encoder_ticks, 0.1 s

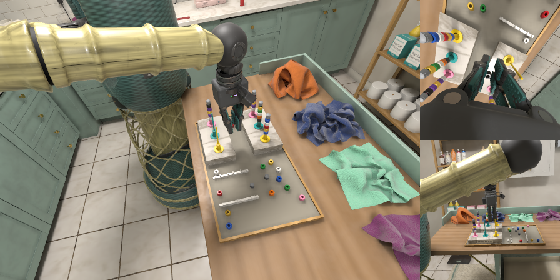R joints 112 15 76 116 106 74 103, 536 144 945, 1 1 -100, -12 -99 -1, 14. Torso joints 564. Camera 933 -65 1383, -63 21 -75, 43 90 -11
3323,2221,2918,3369,3249,2890,3224,14,564

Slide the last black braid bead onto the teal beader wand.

3348,2250,2940,3406,3282,2912,3188,0,564
